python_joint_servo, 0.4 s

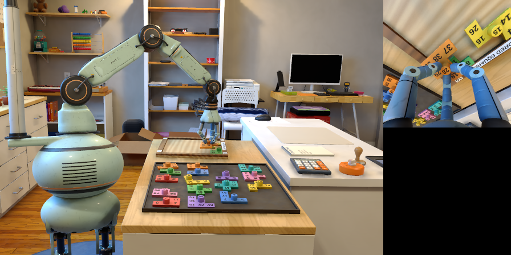R joints 88 49 84 14 48 -3, -17 -584 792, 0 0 -100, -8 -100 0, 16, tips 0 -20 146, 13 8 146, -11 6 146. Torso joints 191. Base. Camera -1521 -6 1197, 93 -30 -21, -30 -95 2
arm.servo_j([1.537, 0.849, 1.467, 0.247, 0.840, -0.058])
arm.gripper.move(0.016)
arm.move_thumb(0.000, -0.020, 0.146)
arm.move_index(0.013, 0.008, 0.146)
arm.move_middle(-0.011, 0.006, 0.146)
torso.move(0.191)
base.move(0.000, 0.000, 0.000)

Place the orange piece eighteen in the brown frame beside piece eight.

arm.servo_j([1.479, 0.865, 1.442, 0.254, 0.839, 0.000])
arm.gripper.move(0.001)
arm.move_thumb(0.000, -0.014, 0.144)
arm.move_index(0.006, 0.003, 0.142)
arm.move_middle(-0.005, 0.002, 0.143)
